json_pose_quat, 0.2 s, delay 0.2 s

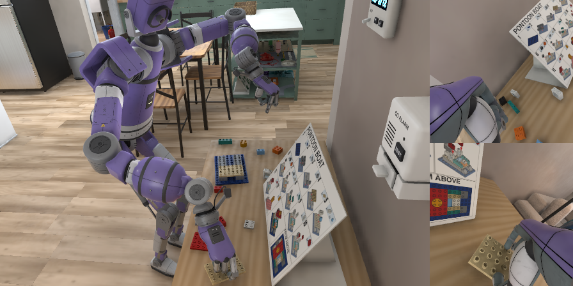R 558 -501 40, -2 -4 -100, 74 -67 1, 30, tips 16 17 107, 16 79 108, 6 45 63, -10 42 56. L 504 133 206, -1 -4 -100, -98 18 0, 0, tips 21 -44 80, 17 -48 125, 6 -44 74, -10 -40 66. Base. Camera 789 -979 761, -37 77 -52, 92 39 -7
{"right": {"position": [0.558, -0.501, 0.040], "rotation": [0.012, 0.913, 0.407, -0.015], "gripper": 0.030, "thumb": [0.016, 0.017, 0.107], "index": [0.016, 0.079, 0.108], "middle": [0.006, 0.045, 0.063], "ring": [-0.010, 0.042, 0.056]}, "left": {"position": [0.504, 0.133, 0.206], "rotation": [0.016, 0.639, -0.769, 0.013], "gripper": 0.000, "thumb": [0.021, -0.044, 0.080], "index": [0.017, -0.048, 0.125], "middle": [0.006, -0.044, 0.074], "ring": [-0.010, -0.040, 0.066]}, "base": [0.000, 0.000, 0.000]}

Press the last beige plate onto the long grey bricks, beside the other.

{"right": {"position": [0.569, -0.446, 0.054], "rotation": [0.037, 0.840, 0.539, -0.050], "gripper": 0.015, "thumb": [0.016, 0.022, 0.106], "index": [0.017, 0.071, 0.106]}, "left": {"middle": [0.006, -0.043, 0.074]}}
